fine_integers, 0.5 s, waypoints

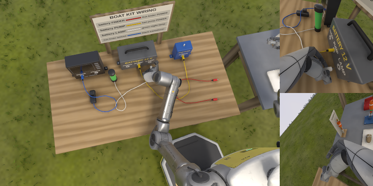R 597 -416 304, 80 45 -40, 22 -84 -50, 16, tips 16 28 122, 17 74 124, 7 47 80, -11 43 72. L 738 171 43, 57 -46 -68, -10 -86 50, 2, tips 18 -38 122, 19 -62 124, 7 -49 67, -11 -46 60. Base. Camera 304 405 1257, 25 -9 -97, -33 -94 0
59720,-41615,30446,-22383,720,-12471,1634,1597,2788,12193,1737,7386,12363,654,4699,7966,-1102,4323,7150,73846,17126,4309,24778,859,8108,151,1754,-3768,12230,1892,-6152,12387,706,-4927,6711,-1082,-4643,5972,0,0,0

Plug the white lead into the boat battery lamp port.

59714,-41609,30450,-22385,718,-12471,1616,1559,2810,12190,1778,7394,12288,648,4712,7991,-1100,4327,7079,74560,17125,4185,24816,869,8054,0,1955,-5271,11627,2124,-4714,11634,707,-4927,6722,-1084,-4637,5974,-3,-15,0
